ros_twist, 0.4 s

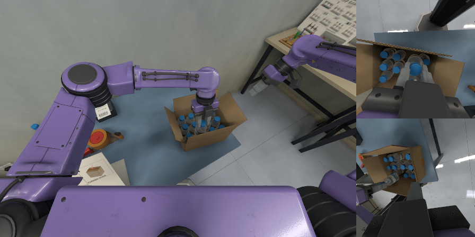R 519 -335 293, -13 46 -88, 24 -85 -48, 0. L 396 -108 239, -23 -6 -97, -27 96 0, 30. Base. Head 0 60. Camera 117 0 759, 50 0 -87, 0 -100 0

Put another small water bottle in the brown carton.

right_twist: {linear: {x: 0.000, y: 0.000, z: 0.000}, angular: {x: 0.00, y: 0.00, z: 0.00}}
right_gripper: {position: 0.000}
left_twist: {linear: {x: 0.001, y: -0.001, z: -0.115}, angular: {x: 0.00, y: 0.00, z: 0.00}}
left_gripper: {position: 0.018}
cmd_vel: {linear: {x: 0.000, y: 0.000}, angular: {z: 0.000}}
head: {pan: 0.00, tilt: 0.00}
